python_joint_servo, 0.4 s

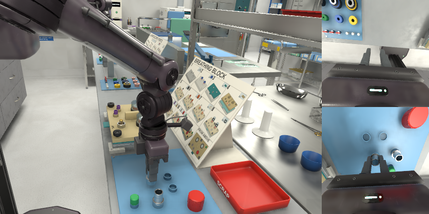R joints 92 62 -123 99 -59 -3 -57, 436 -346 900, 1 0 -100, 4 -100 0, 21. L joints 120 85 -128 118 -82 -1 -58, 368 388 1021, 0 0 -100, 0 -100 0, 27. Torso joints 835. Base. Camera 297 -837 1321, 27 87 -40, 96 -28 6
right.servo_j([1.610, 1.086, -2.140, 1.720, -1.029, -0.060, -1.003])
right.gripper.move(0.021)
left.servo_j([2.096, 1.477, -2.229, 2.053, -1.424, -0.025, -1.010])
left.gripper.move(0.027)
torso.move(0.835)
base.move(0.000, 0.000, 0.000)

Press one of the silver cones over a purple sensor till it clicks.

right.servo_j([1.709, 1.002, -2.099, 1.884, -1.153, -0.059, -0.905])
right.gripper.move(0.000)
left.servo_j([2.094, 1.474, -2.231, 2.049, -1.420, -0.024, -1.012])
